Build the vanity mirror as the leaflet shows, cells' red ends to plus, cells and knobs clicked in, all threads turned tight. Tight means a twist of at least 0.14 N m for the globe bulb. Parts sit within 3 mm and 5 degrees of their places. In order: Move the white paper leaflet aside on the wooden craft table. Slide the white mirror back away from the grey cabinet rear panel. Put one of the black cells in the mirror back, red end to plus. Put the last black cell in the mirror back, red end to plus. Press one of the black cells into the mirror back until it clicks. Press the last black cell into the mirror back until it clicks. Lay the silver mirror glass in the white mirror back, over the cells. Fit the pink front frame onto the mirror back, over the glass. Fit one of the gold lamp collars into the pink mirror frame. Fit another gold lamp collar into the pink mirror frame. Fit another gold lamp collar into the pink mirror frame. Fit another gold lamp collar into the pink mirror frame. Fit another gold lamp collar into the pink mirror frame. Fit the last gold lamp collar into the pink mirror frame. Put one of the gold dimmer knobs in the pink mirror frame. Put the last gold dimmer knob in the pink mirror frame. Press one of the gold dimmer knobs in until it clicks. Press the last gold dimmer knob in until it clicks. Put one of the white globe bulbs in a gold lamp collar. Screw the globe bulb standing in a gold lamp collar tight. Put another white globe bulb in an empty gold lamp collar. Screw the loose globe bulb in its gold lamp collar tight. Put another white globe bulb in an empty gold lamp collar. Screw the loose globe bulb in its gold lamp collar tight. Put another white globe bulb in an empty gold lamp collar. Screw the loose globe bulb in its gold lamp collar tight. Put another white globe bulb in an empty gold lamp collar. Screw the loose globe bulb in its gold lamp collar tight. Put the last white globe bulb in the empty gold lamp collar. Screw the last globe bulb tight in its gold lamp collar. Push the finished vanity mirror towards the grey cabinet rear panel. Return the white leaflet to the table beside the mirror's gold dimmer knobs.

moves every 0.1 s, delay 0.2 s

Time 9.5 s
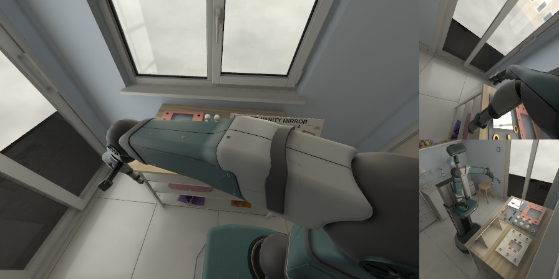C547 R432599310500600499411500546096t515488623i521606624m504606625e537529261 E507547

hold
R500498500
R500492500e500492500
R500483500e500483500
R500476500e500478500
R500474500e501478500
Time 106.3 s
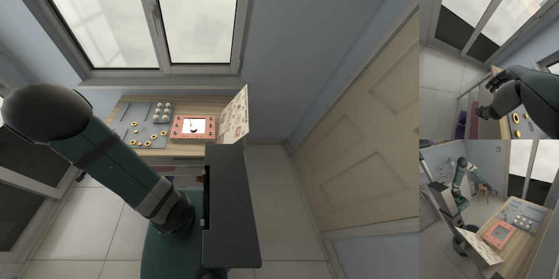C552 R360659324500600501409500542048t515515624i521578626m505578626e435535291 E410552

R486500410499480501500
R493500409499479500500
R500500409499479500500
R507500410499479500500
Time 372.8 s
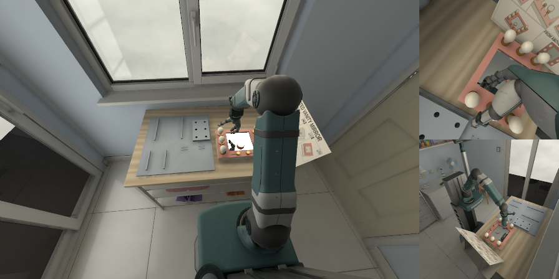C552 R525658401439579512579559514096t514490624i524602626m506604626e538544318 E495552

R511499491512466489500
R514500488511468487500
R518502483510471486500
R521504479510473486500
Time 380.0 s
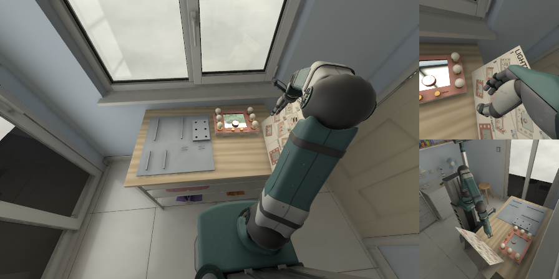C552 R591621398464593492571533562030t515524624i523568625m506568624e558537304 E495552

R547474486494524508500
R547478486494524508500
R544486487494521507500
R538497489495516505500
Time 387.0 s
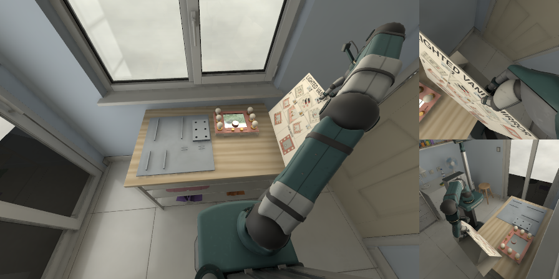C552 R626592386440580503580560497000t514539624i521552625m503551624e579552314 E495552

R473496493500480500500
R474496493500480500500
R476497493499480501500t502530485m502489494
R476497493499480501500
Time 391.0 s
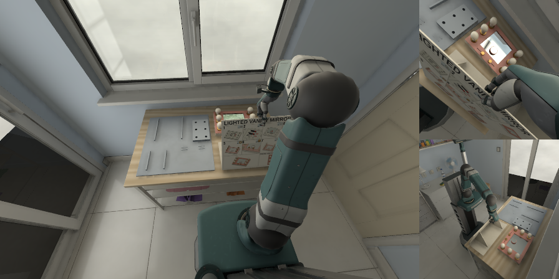C552 R565622379507580440490560579000t513539624i521552625m502552624e549536305 E495552

R501504504
R501504506
R500503506
R500504506t500530485m503487493
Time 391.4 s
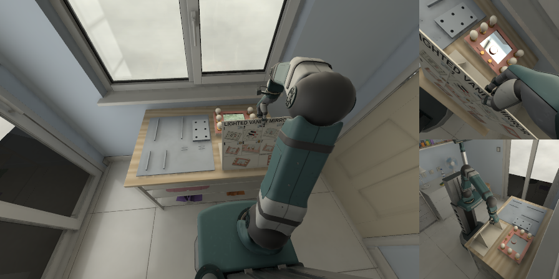C552 R566624381507580440490560579000t512539624i521552625m502552624e549537307 E495552

R501503506
R501504506t500523489i499487494m502490494
Rt500508497i500495498m499496498
R500501501t500499500i499501500m498501500
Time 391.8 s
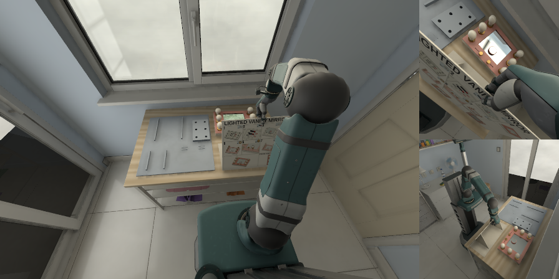C552 R566626383507580440490560579000t512539624i522552625m505552624e550539310 E495552

R500500500500499500500t500497500i499503500m498503500
Rt500496500i499505500m499505500
Rt501488500i500515500m499515501
Rt502490501i501516500m501517501
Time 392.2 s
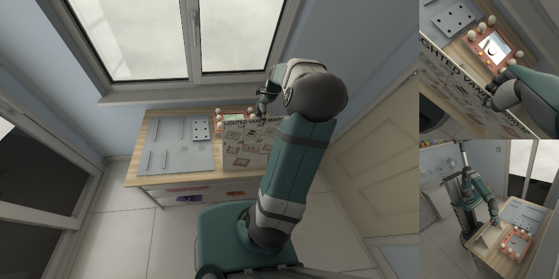C552 R566626384508580440490560579004t512536624i521555625m502555624e550539310 E495552

Ri502511500m503510500
Ri502502500m504502500
Rt501500500m503498500
hold
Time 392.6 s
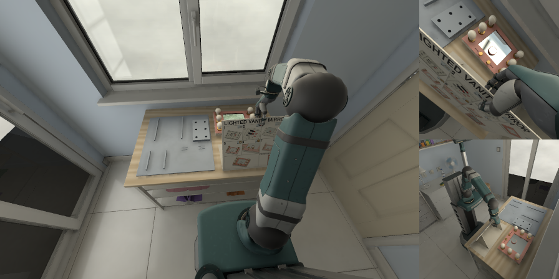C552 R566626384508580440490560579028t514526625i523569625m505569625e550539310 E495552

hold
R500490505t500488500i500511500m500512500
R499480511
R498476514500499500500i500509500
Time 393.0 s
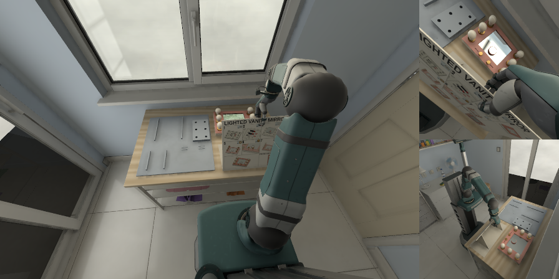C552 R566623385508580440490560579038t515521625i524573625m506574625e550539311 E495552

R499477513t500497500i500503500m500502500
R501474510502502500500t501493500i500506500m500506500
R502471506506506499500
R504469500511511498500
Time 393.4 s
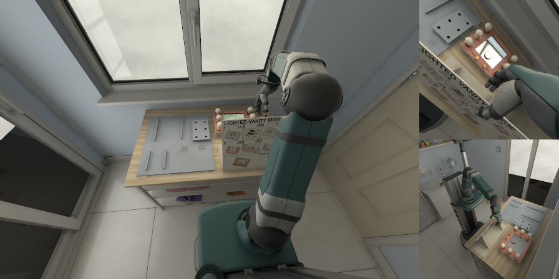C552 R565614390508581441490559580051t515514625i524580625m506580625e550540312 E495552

R506469496514515498500
R507468494515516499500
R507469493515516499500
R507470493515516500500
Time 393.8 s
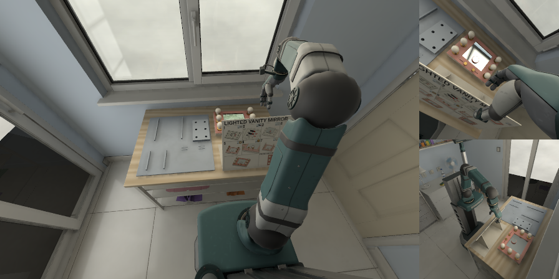C552 R567601390500590456508543590060t515509625i524584625m506585625e548534300 E495552

R506474494514514500500
R504484496509508500500
R502494499503503500500
hold
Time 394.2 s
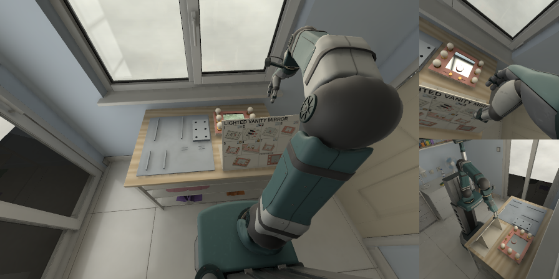C552 R569591388493597475525526593060t515509625i524584625m506585625e546529288 E495552

hold
hold
hold
R500501500
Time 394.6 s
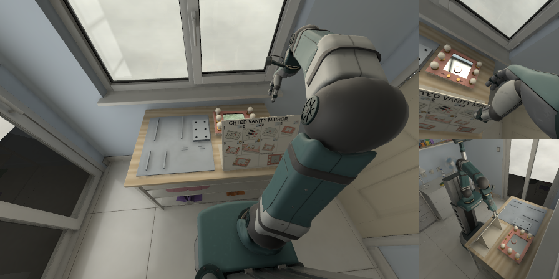C552 R570591388493597475526526593060t515509625i524584625m506585625e546529288 E495552

hold
hold
hold
hold
hold
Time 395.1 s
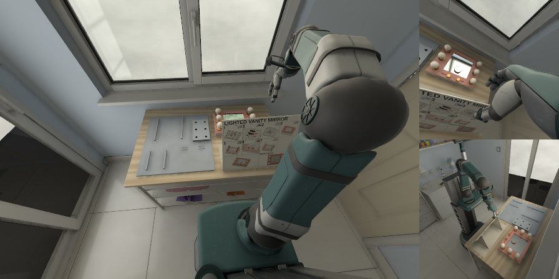C552 R569591388493597475526526593060t515509625i524584625m506585625e546529288 E495552

hold
hold
hold
hold
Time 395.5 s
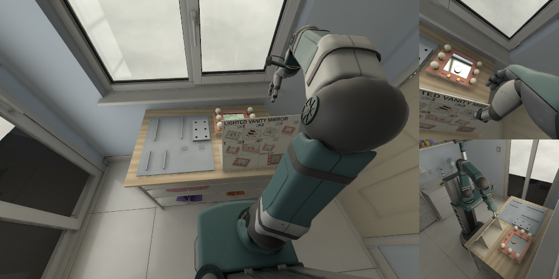C552 R569591388493597475526526593060t515509625i524584625m506585625e546529288 E495552

hold
hold
hold
hold
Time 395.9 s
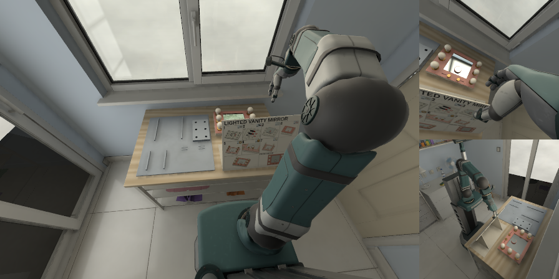C552 R569591388493597475526526593060t515509625i524584625m506585625e546529288 E495552

done
